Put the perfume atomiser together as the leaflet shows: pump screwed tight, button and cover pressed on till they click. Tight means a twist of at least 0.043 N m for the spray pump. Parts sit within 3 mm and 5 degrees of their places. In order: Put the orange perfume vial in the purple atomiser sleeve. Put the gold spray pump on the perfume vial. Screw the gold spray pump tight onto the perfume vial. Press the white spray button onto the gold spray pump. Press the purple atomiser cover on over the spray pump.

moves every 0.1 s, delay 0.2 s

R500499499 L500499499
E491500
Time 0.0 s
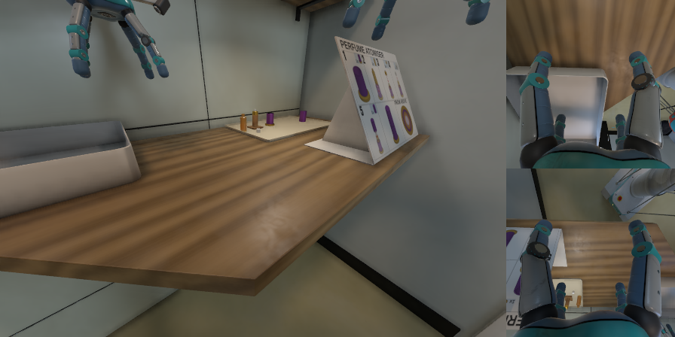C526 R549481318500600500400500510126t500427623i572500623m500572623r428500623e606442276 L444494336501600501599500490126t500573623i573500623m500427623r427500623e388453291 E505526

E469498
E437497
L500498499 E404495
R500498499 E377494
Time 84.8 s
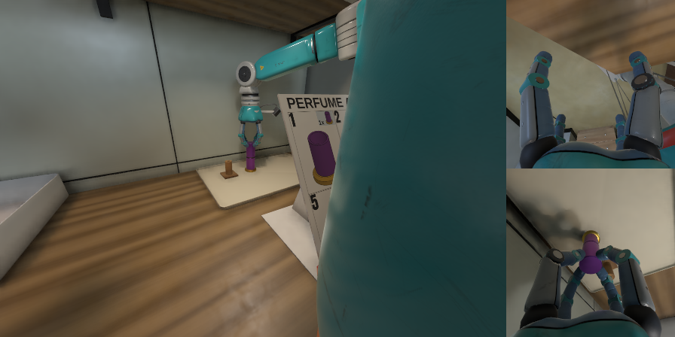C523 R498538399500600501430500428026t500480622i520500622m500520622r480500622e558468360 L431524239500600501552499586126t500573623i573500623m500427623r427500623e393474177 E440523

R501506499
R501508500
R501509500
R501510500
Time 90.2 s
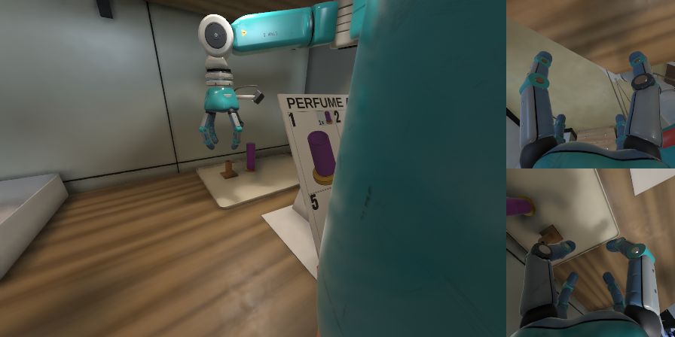C523 R482527358500600501430501428061t500463623i538500623m500537623r463500623e554464360 L431524239500600501552499586126t500573623i573500623m500427623r427500623e393474177 E440523

hold
hold
hold
hold
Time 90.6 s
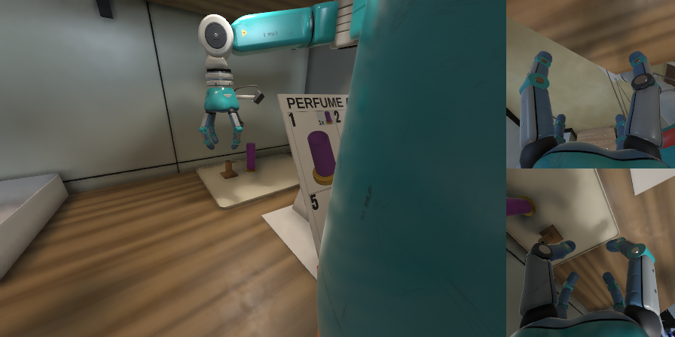C523 R482527358500600501430501428061t500463623i538500623m500537623r463500623e554464360 L431524239500600501552499586126t500573623i573500623m500427623r427500623e393474177 E440523

hold
hold
hold
hold
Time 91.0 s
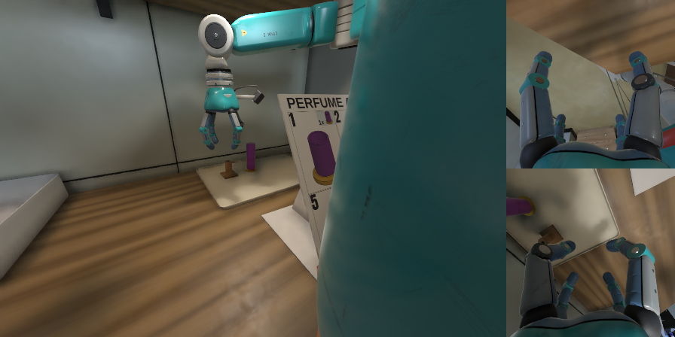C523 R482527358500600501430501428061t500463623i538500623m500537623r463500623e554464360 L431524239500600501552499586126t500573623i573500623m500427623r427500623e393474177 E440523

done
